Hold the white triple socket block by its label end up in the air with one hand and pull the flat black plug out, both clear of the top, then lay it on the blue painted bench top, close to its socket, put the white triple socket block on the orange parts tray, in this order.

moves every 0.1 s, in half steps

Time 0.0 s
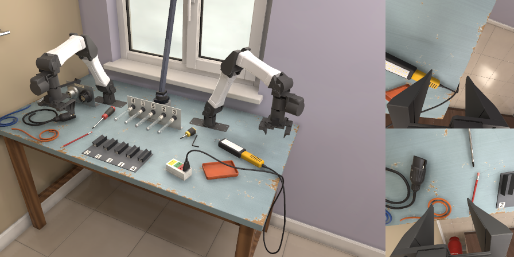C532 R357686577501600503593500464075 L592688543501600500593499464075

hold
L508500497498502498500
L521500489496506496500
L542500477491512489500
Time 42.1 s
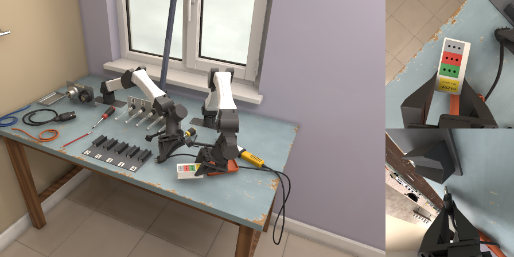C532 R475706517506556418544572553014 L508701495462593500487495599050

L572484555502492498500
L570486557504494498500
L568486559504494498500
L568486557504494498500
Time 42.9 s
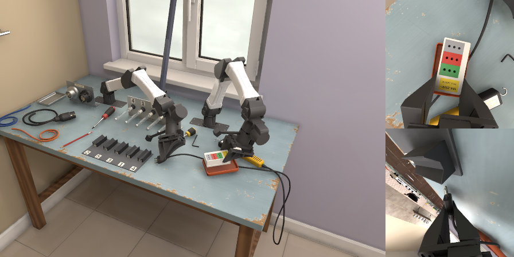C532 R475706517506556418544572553014 L534699514467594503478489597050

L513492511
hold
hold
hold
L498498502498498502500
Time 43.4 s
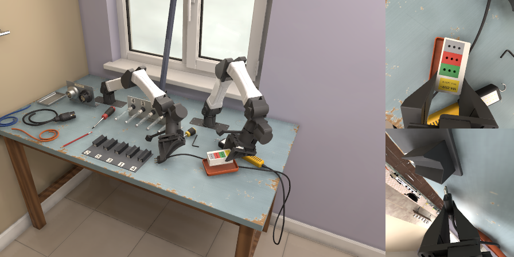C532 R475706517506556418544572553014 L536699516466594503478489597050

L498504504496496502500
L496514506494496504500
L496520506494494506500
L496522502
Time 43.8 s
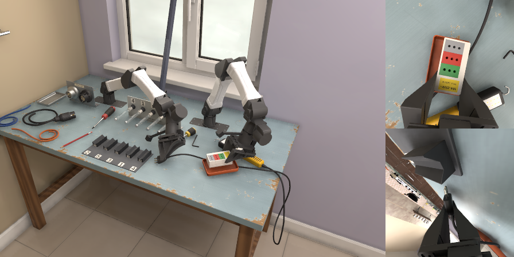C532 R475706517506556418544572553014 L536703517466594500476491597050

L498520500496496506500
L498516498496498504500
L496516498
L496514498
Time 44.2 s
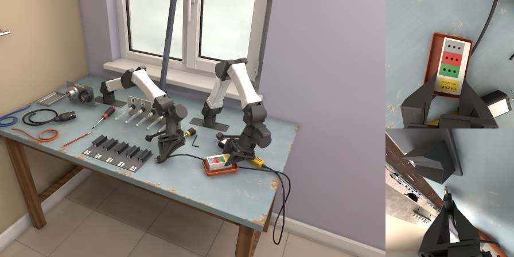C532 R475706517506556418544572553014 L536707517465594498475492596050

L498512500
L496512500
hold
hold
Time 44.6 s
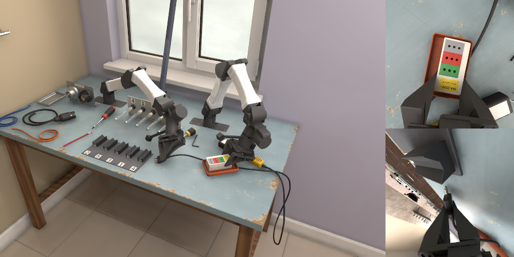C532 R475706517506556418544572553014 L536707517464593497475493596050

R496528506506498504510
R494524506506498504517
R494518506
R492508501506500502513
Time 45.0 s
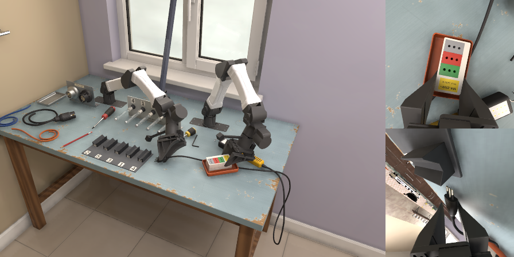C532 R474705517506556417544573552041 L536707517464593497474493596050

R488502499
R492502505508498503507
R493490510
R495488522
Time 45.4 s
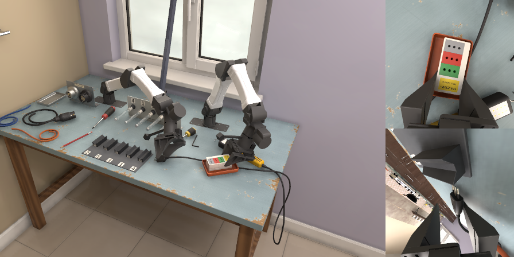C532 R473704517506558419543572555051 L536707517464593497474493596050

R490472525
R492456532
R491442540
R487436545
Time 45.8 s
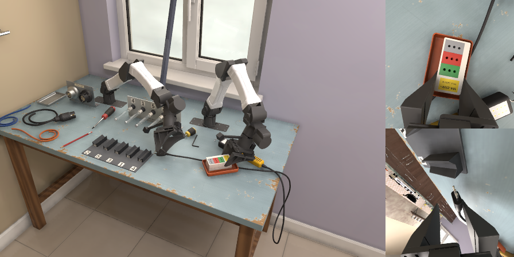C532 R472699523506559420543571556051 L536707517464593497474493596050

R479428549
R470422552
R464418558
R464418558
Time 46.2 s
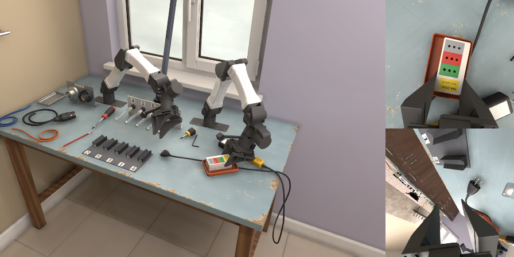C532 R468684535506559420543571556051 L536707516464593497474493596050

R473432548
R484454533
R491478519
hold
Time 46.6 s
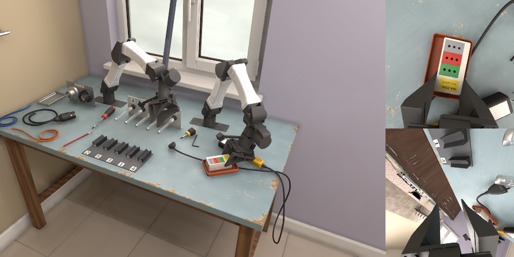C532 R465676540506559419543571555051 L536707516464593497474493596050

hold
R498496504
L500512502502500500511
hold
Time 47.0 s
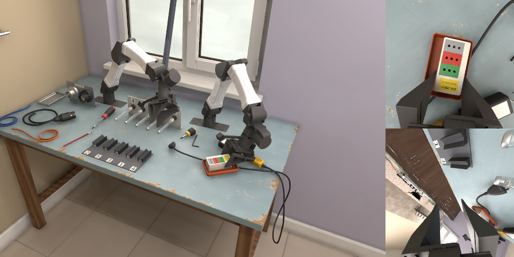C532 R465676540506559420543571556051 L536707517464593497475493596059

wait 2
L500508502
L500504502
L500496502
L502482502
L504464500
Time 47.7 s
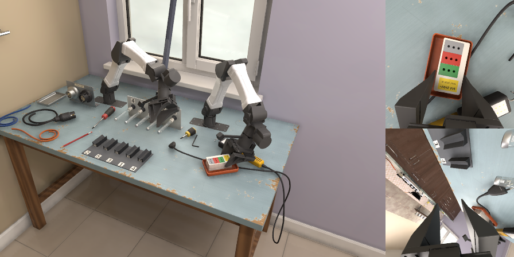C532 R465676540506559420542571556051 L536706517463593499474491596061

L504446498498500500500
L508432497496500498507
L510422497494498498500
L510418497494498498507
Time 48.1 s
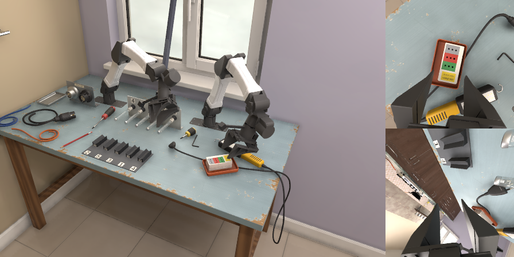C532 R465676540506559420542571556051 L537693516464593496474494596075

L510422501494498498500
L510428503494498498500
L508444503494498500500
L506460500
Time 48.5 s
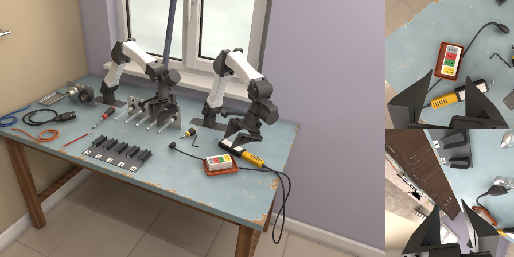C532 R465676540506559420542571556051 L539681516465593493472497596075

L502478500
hold
L502494500498500500500
L502496500
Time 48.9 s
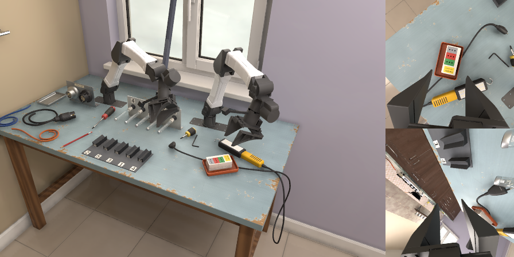C532 R465676540506559420542571556051 L539680517465593493472497596075

hold
hold
hold
hold
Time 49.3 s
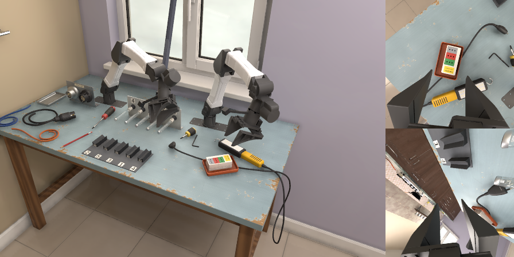C532 R465676540506559420542571556051 L539680517465593493472497596075

hold
hold
hold
hold
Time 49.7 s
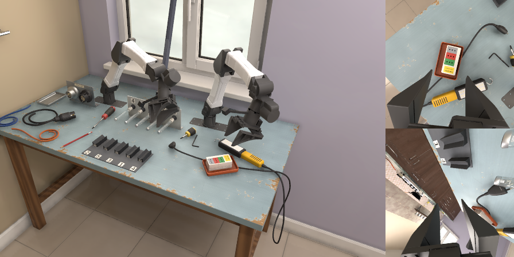C532 R465676540506559420542571556051 L539680517465593493472497596075

done
